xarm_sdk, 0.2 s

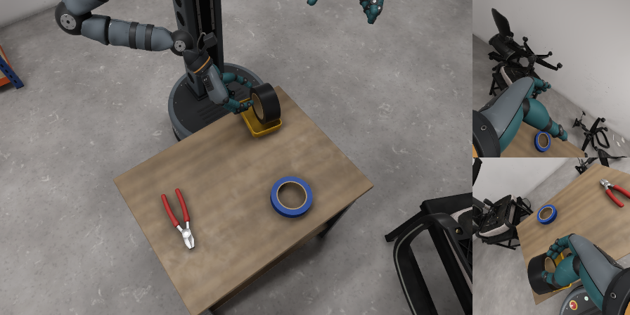R 321 -94 139, 29 81 -51, 74 -52 -42, 35, tips 15 22 124, 23 71 125, 7 72 125, -10 40 66, -21 39 59. L 448 28 453, 57 -74 -35, -80 -60 -3, 96, tips 15 12 123, 21 -106 124, 4 -106 125, -13 -107 122, -28 -104 102. Camera 797 -462 900, -39 27 -88, 57 82 0
right.set_servo_cartesian([320.9, -93.7, 139.3, -140.6, -48.7, 23.1])
right.set_gripper_position(306)
right.move_thumb(15.1, 22.0, 124.4)
right.move_index(23.3, 71.5, 125.1)
right.move_middle(6.6, 71.6, 125.3)
right.move_ring(-9.5, 40.3, 65.5)
right.move_little(-20.9, 39.4, 59.2)
left.set_servo_cartesian([447.6, 28.1, 452.7, -175.6, -69.6, -57.1])
left.set_gripper_position(850)
left.move_thumb(15.0, 12.0, 123.1)
left.move_index(21.1, -105.6, 124.2)
left.move_middle(4.0, -106.2, 125.3)
left.move_ring(-12.6, -106.9, 121.5)
left.move_little(-28.2, -104.4, 102.2)

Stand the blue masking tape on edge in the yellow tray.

right.set_servo_cartesian([341.8, -97.1, 150.3, -152.1, -46.4, 34.8])
right.set_gripper_position(307)
right.move_thumb(14.7, 22.6, 124.4)
right.move_index(23.3, 71.1, 125.1)
right.move_middle(6.6, 71.7, 125.3)
right.move_ring(-9.6, 40.2, 65.4)
right.move_little(-21.4, 39.3, 58.6)
left.set_servo_cartesian([447.4, 27.8, 453.0, -175.5, -69.7, -57.3])
